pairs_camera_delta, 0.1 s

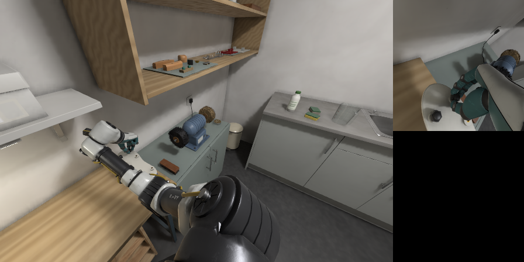R -352 97 722, -2 80 60, 13 -59 80, 10, tips 13 32 124, 24 56 125, 6 59 126, -10 40 60, -21 40 54. Base. Camera 1535, 1 -80 -60

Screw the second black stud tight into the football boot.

position x=+0 y=+0 z=+0 rotation rx=-0.2 ry=+22.3 rz=+15.6 grip=-10 thumb thumb_x=+4 thumb_y=+15 thumb_z=-4 index index_x=-1 index_y=-6 index_z=-2 middle middle_x=+0 middle_y=-9 middle_z=-4 ring ring_x=+0 ring_y=+1 ring_z=-3 little little_x=+0 little_y=+1 little_z=-2 | base forward=+0 left=+0 turn_left=+0.0
